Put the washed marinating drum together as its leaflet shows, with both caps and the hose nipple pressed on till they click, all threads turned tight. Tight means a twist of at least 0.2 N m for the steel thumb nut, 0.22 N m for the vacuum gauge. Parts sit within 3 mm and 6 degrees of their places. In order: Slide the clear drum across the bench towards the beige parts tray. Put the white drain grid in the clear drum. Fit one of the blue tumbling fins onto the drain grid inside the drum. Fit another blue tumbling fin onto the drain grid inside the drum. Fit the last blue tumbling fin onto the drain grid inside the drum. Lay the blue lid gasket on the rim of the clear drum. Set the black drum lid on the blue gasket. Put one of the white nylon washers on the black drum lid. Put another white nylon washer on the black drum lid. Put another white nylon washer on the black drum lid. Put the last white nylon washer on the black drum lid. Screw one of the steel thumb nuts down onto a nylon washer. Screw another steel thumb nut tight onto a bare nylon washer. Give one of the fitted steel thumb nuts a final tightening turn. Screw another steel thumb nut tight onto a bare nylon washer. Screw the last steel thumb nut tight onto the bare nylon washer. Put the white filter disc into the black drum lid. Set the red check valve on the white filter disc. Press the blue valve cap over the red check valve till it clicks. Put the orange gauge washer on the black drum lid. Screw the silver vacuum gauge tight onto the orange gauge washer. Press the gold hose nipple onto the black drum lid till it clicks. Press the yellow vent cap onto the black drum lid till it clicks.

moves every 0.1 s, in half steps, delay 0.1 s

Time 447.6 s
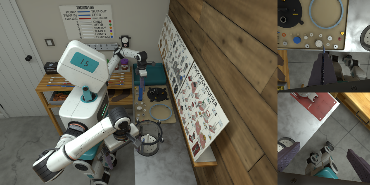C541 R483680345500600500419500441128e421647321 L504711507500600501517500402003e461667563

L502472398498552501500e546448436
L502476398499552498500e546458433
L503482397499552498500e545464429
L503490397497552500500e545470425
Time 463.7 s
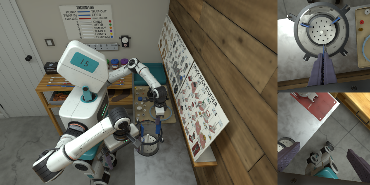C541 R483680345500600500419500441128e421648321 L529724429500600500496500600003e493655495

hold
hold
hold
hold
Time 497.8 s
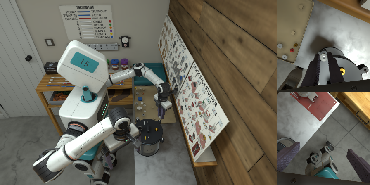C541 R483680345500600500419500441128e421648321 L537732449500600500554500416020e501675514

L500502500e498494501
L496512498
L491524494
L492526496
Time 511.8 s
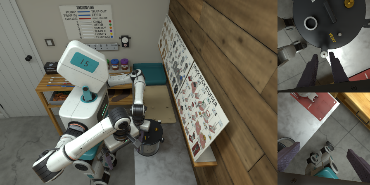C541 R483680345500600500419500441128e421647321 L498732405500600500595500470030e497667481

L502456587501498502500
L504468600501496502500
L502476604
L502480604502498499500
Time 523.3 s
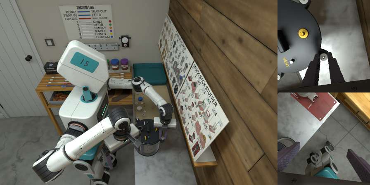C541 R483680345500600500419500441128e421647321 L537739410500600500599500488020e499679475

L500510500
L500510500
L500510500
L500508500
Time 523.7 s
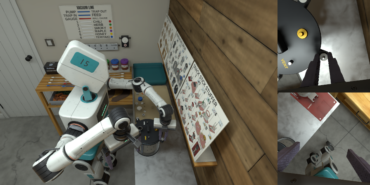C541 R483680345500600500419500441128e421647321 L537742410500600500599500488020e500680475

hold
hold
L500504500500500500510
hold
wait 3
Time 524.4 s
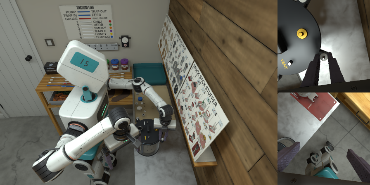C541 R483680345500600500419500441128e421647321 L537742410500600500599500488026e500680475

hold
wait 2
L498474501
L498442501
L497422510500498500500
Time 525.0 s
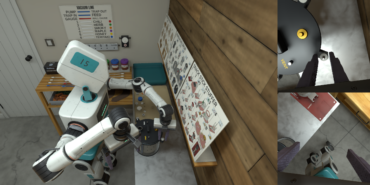C541 R484680345500600500419500441128e421647321 L537740410500600500599500488030e499679475

L493424525500496500500
L490440556500492500500e504460561
L485460584500488500500e511464595
L480484600501486502500
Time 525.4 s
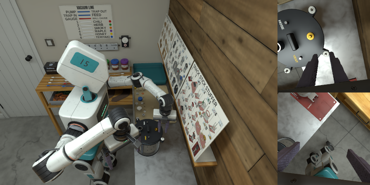C541 R483680345500600500419500441128e421647321 L536724417501600500600499491030e499671481

L476502605501486502500
L475518603501484502500
L475530601500482503500
L476540598500482503500
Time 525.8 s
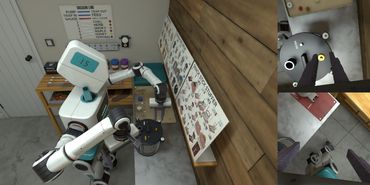C541 R483680345500600500419500441128e421647321 L531724439501600500600499502030e500668507

L475546596501482502500
L472552593501480502500
L473556590501480502500e469524588
L475556589501482502500e464524581
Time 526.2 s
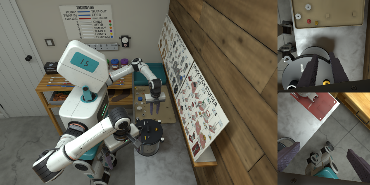C541 R483680345500600500419500441128e421647321 L525733460501600500599499516030e496674529

L475556589501482502500e460530579
L475558586501482502500e457534574
L477560585501484502500e452534571
L477564585501486502500e448534566
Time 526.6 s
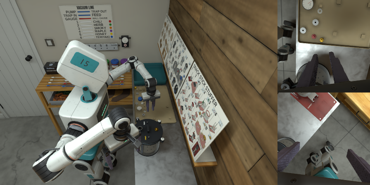C541 R483680345500600500419500441128e421648321 L520746479501600500595499530030e487680547

L479566581501488502500
L479570578
L480572573500496500500
L484566565500498500500
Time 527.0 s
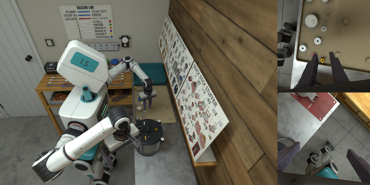C541 R483680345500600500419500441128e421647321 L515761498500600500592500538030e475688561

L489560557
L490546541
L494530526
L498514514
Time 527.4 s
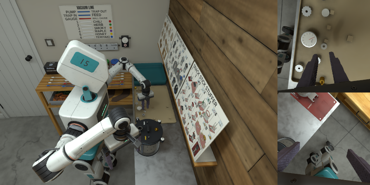C541 R483680345500600500419500441128e421647321 L512774510500600500592500539030e465694567

hold
hold
hold
L500520500
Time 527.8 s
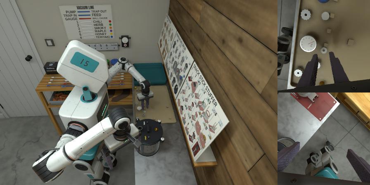C541 R483680345500600500419500441128e421647321 L512776512500600500592500539030e464694568

L502540499
L503544500
L503538500
L500528500
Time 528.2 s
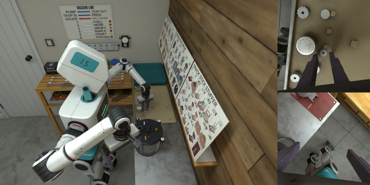C541 R483680345500600500419500441128e421647321 L512784512500600500592500539030e466696567

L499520498
L500512500
hold
hold
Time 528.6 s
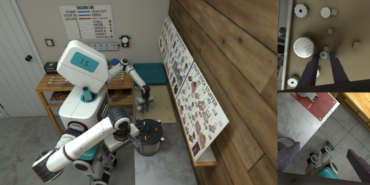C541 R483680345500600500419500441128e421647321 L512787512500600500592500539030e466697567

L501500502500500500470
hold
hold
L500500500
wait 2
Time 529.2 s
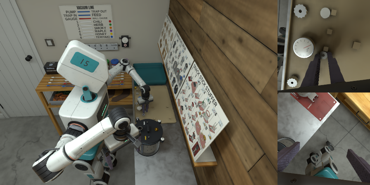C541 R483680345500600500419500441128e421647321 L512787512500600500592500539020e466697567

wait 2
L500472497
L500442493
L494426477e502474496
L488420459
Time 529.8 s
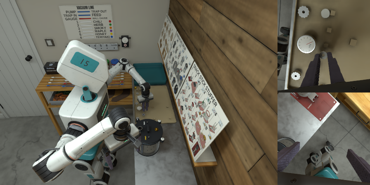C541 R483680345500600500419500441128e421647321 L512779510500600500592500539020e465696568

L484420443
L482426432
L482426429
L482426429
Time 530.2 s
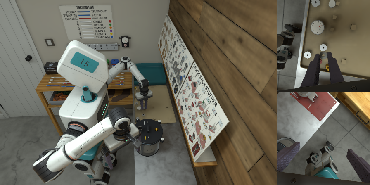C541 R483680345500600500419500441128e421648321 L508762497500600500592500539020e471690564

L479428429
L480428426
L481430425e541450447
L480434423
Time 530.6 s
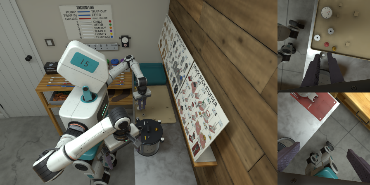C541 R483680345500600500419500441128e421648321 L504745481500600500592500539020e481682554

L478440417
L477450416
L478470417
L480488423e526474436
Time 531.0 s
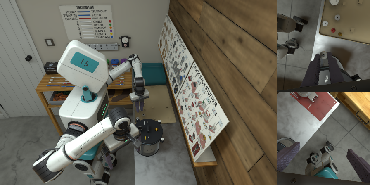C541 R483680345500600500419500441128e421647321 L499733463500600501592500539020e489671539

L486498442
L491500463
L495500482
hold
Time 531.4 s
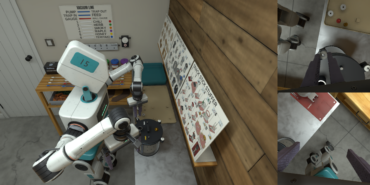C541 R483680345500600500419500441128e421647321 L496732452500600501592500539020e494667527

L500500500
hold
L502504499
L502514496
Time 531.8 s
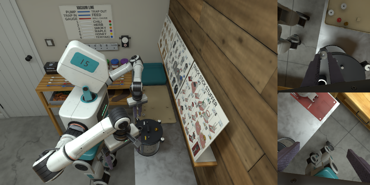C541 R483680345500600500419500441128e421647321 L496732452500600500592500539020e494667527

L501524492
L501524492
L502518496
L500510500
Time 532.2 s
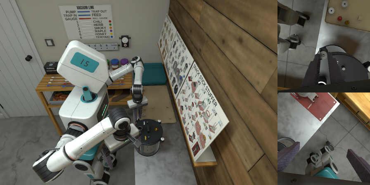C541 R483680345500600500419500441128e421648321 L497737450500600500592500539020e495668525

hold
L500500500
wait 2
L500504500
L500510500
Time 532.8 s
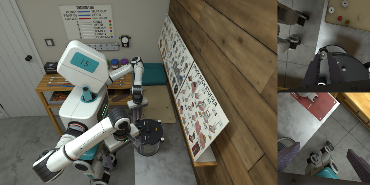C541 R483680345500600500419500441128e421648321 L497738450500600500592500539020e496669525

L500512500
L500510500
L500510500
L500510500
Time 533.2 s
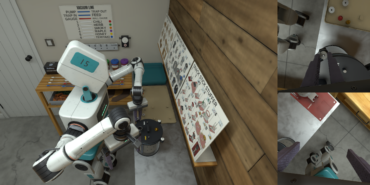C541 R483680345500600500419500441128e421648321 L497740450500600500592500539020e496670525

L500510500
L500510500
hold
L500504500
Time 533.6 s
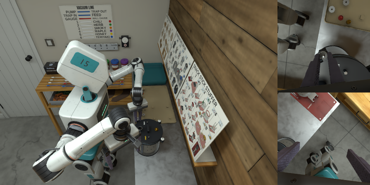C541 R483680345500600500419500441128e421648321 L497742450500600500592500539020e497671525

hold
hold
L500500500
hold
hold
hold
L500500500500500500510
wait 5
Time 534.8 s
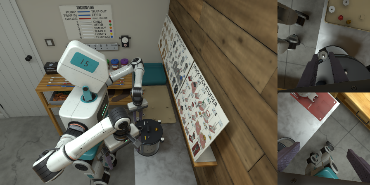C541 R483680345500600500419500441128e421648321 L497742450500600500592500539030e497671525

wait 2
L501472502
L502444510500500500506
L508446539
L516466567
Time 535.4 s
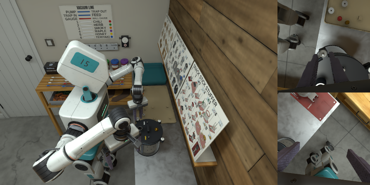C541 R483680345500600500419500441128e421647321 L497736451500600500592500539030e495669526

L520508584
L519546587
L519568579e468544569
L517578573e466544563
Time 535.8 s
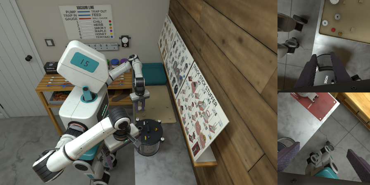C541 R483680345500600500419500441128e421648321 L501736468500600500592500539036e489674542

L515582570e464544557
L517582569
L516584567
L514584566
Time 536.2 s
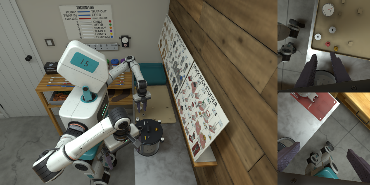C541 R483680345500600500419500441128e421648321 L505754484500600500592501539036e481684555

L514576558
L512564552
L509548540
L506534525
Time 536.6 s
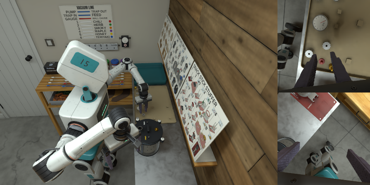C541 R483680345500600500419500441128e421648321 L507771497499600500592501539036e473692563

L504516512
L502504503
hold
hold
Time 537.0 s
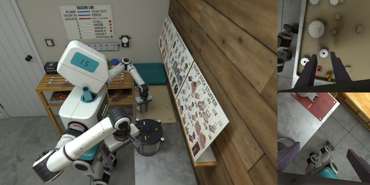C541 R483680345500600500419500441128e421648321 L508776501500600500592500539036e471694564

L500518500
L500536500
L500540500
L500534500
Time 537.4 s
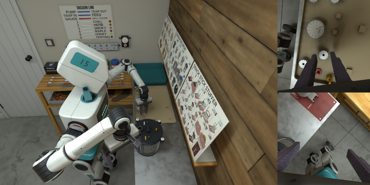C541 R483680345500600500419500441128e421648321 L508781501500600500592500539036e472695564

L499526498
L500518500e504500499
L500510500e502496499
hold
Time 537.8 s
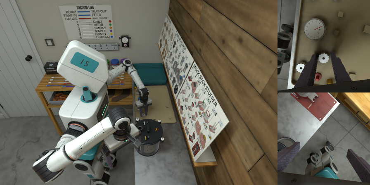C541 R483680345500600500419500441128e421647321 L508786501500600500592500539036e473697563

hold
L498500501500500500464
hold
L500500500
hold
